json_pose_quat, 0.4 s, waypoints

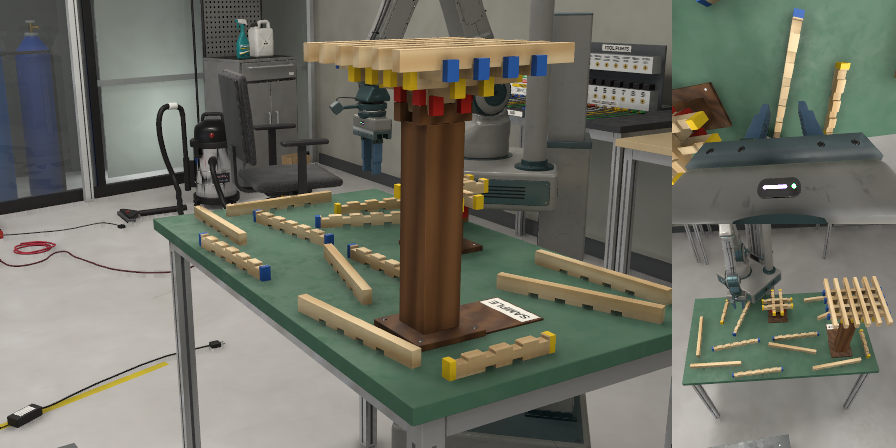R 293 219 919, 0 1 -100, 61 -80 -1, 40. Base. Camera -80 2083 1293, 23 -94 -26, -97 -24 -1
{"arm": {"position": [0.293, 0.219, 0.919], "rotation": [0.004, -0.948, -0.319, -0.003], "gripper": 0.040}, "base": [0.000, 0.000, 0.000]}

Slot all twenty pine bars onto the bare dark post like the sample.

{"arm": {"position": [0.362, 0.115, 0.858], "rotation": [0.003, -0.956, -0.293, -0.002]}}
